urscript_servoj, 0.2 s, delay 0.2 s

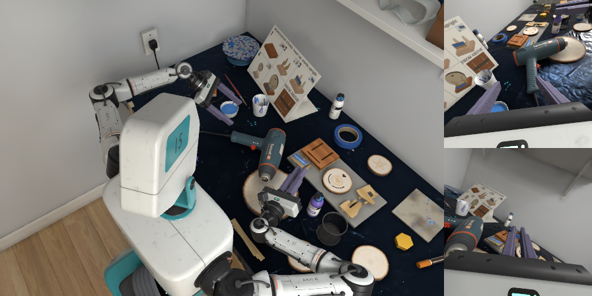R joints 79 37 -116 132 -30 -87 -93, 514 -68 159, 97 25 0, 23 -91 34, 12. L joints 69 74 -69 90 -56 55 121, 548 305 116, 41 -66 -63, -87 -49 -5, 98. Torso joints 249. Base. Camera -114 -390 1197, 38 44 -81, 76 -66 0
servoj([1.3818, 0.6445, -2.0189, 2.2991, -0.5225, -1.5221, -1.6177]) # right
rq_move(231) # right
servoj([1.1959, 1.2943, -1.2128, 1.5789, -0.9759, 0.9643, 2.1037]) # left
rq_move(60) # left
set_torso([0.249])
set_base([0.000, 0.000, 0.0000])

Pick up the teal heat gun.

servoj([1.3814, 0.6433, -2.0182, 2.2984, -0.5209, -1.5235, -1.6181]) # right
servoj([1.0525, 1.3746, -1.2106, 1.7047, -0.8277, 0.8570, 1.8843]) # left
set_base([0.000, 0.000, 0.0004])
